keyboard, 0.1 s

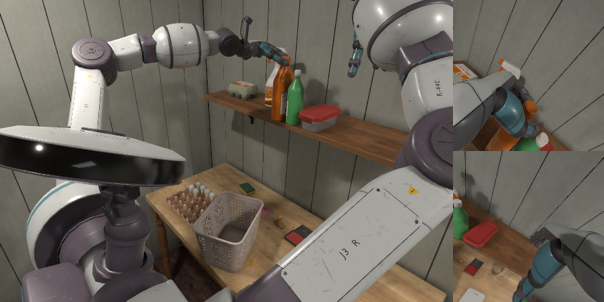R 376 149 782, 0 100 0, 79 0 62, 119, tips 21 -14 152, 30 130 154, 6 130 155. L 223 185 1143, 87 45 -19, -21 -1 -98, 53, tips 22 -20 153, 30 -94 154, 6 -93 155. Camera 1781, -1 45 89, 100 3 0

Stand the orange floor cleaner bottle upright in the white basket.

L> x7 thumb 0 -1 0 index 0 2 0 middle 0 1 0
